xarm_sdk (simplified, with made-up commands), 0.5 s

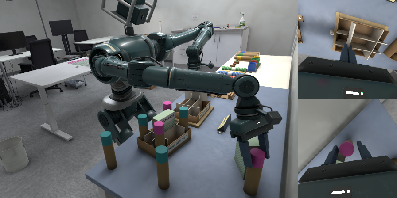R 693 -293 135, 29 -17 -94, -50 -87 0, 59. L 336 133 129, 6 0 -100, 0 -100 0, 2. Base. Camera 708 -789 527, -55 73 -41, 82 57 -8
right.set_servo_cartesian([693.3, -293.4, 135.2, -179.9, -19.7, -29.9])
right.set_gripper_position(453)
left.set_servo_cartesian([336.3, 132.7, 129.0, -179.8, -3.3, -0.2])
left.set_gripper_position(14)
base.move(0.0, 0.0, 0.0)

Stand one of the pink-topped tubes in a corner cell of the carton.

right.set_servo_cartesian([693.5, -293.3, 128.4, -179.8, -19.7, -29.9])
right.set_gripper_position(274)
left.set_servo_cartesian([334.7, 132.8, 115.2, -179.7, -3.9, -0.1])
left.set_gripper_position(0)
base.move(-0.2, -0.1, 0.0)
